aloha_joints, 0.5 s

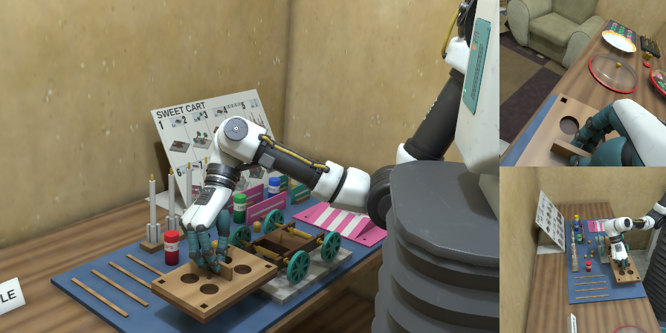R joints 15 3 97 42 -100 -44, 430 -122 115, -22 13 -97, 49 87 0, 2, tips 15 38 124, 23 55 126, 6 56 125, -10 43 56, -22 41 51. Torso joints 448. Base. Camera 219 711 617, 17 -92 -34, -98 -20 3
[0.266, 0.045, 1.697, 0.731, -1.749, -0.764, 0.03, 0.015, 0.038, 0.124, 0.023, 0.055, 0.126, 0.006, 0.056, 0.125, -0.010, 0.043, 0.056, -0.022, 0.041, 0.051, 0.448, 0.000, 0.000, 0.000]

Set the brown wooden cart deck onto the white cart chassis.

[0.136, 0.488, 1.967, 1.179, -1.704, -0.559, 0.00, 0.018, 0.063, 0.113, 0.021, 0.041, 0.120, 0.005, 0.045, 0.119, -0.010, 0.043, 0.056, -0.021, 0.041, 0.052, 0.448, 0.000, 0.000, 0.000]
